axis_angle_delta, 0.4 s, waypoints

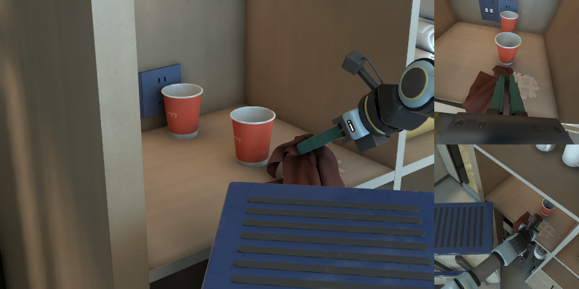R 597 195 67, 50 64 -58, 79 -62 -1, 8. Camera -443 196 528, 90 13 -41, 13 -99 -1

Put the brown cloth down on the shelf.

position: 4.0 -0.7 -3.5; rotation: 0.04 -0.14 -0.99 2.9; gripper: 0.6
